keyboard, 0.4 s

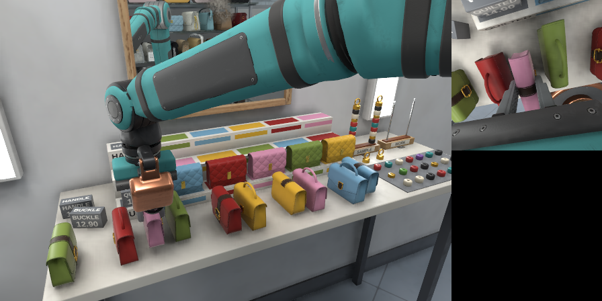R -156 359 518, 0 100 0, 93 0 37, 30. Base. Camera 436, -1 40 92, 100 1 0

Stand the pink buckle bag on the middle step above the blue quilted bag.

> d2 r66 w28 e19 x30
